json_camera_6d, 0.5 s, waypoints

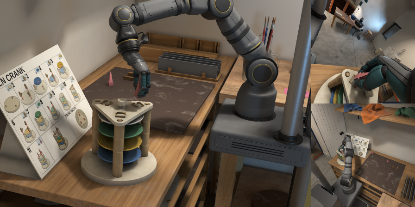R -44 -34 1373, -6 92 39, 51 37 -78, 15, tips 13 24 104, 18 52 105, 3 52 105. Base. Camera 1589, 6 -92 -39
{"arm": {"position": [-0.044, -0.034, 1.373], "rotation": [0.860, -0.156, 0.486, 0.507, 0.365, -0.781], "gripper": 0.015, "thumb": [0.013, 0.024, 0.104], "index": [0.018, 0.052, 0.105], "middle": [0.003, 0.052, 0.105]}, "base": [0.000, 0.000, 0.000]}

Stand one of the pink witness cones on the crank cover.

{"arm": {"position": [-0.046, -0.020, 1.372], "rotation": [0.863, -0.147, 0.483, 0.501, 0.363, -0.785], "gripper": 0.000, "thumb": [0.014, 0.037, 0.100], "index": [0.018, 0.043, 0.102], "middle": [0.003, 0.047, 0.103]}, "base": [0.000, 0.000, 0.000]}
